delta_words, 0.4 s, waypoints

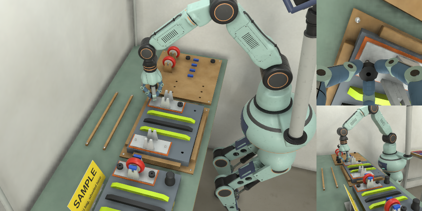R -12 1007 1157, 10 99 -3, 92 -10 -37, 19, tips 0 -18 146, 15 8 146, -15 8 146. Base. Camera 1074, 1 68 73, 100 -1 0

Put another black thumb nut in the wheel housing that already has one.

R down 9 close 15t500516492i481489488m519488488 B500500500
